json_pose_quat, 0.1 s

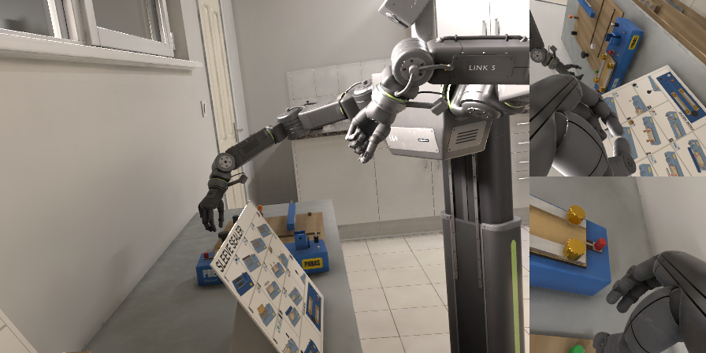R 554 -415 119, 0 2 -100, 84 55 1, 28, tips 13 19 104, 20 60 105, 5 60 105, -8 34 55, -18 33 50. L 471 268 368, 57 -2 -82, 34 92 21, 0, tips 15 -31 91, 16 -48 92, 6 -37 62, -8 -34 56, -18 -33 50. Base. Camera 1009 1031 535, -40 -90 -18, -90 42 -13
{"right": {"position": [0.554, -0.415, 0.119], "rotation": [0.005, -0.475, -0.880, -0.009], "gripper": 0.028, "thumb": [0.013, 0.019, 0.104], "index": [0.020, 0.060, 0.105], "middle": [0.005, 0.060, 0.105], "ring": [-0.008, 0.034, 0.055], "little": [-0.018, 0.033, 0.050]}, "left": {"position": [0.471, 0.268, 0.368], "rotation": [0.295, 0.197, 0.934, 0.050], "gripper": 0.000, "thumb": [0.015, -0.031, 0.091], "index": [0.016, -0.048, 0.092], "middle": [0.006, -0.037, 0.062], "ring": [-0.008, -0.034, 0.056], "little": [-0.018, -0.033, 0.050]}, "base": [0.000, 0.000, 0.000]}

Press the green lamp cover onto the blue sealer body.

{"right": {"position": [0.562, -0.433, 0.084], "rotation": [0.001, -0.501, -0.866, 0.000], "thumb": [0.013, 0.019, 0.105], "little": [-0.018, 0.033, 0.051]}, "left": {"middle": [0.006, -0.037, 0.063], "ring": [-0.009, -0.034, 0.056]}}
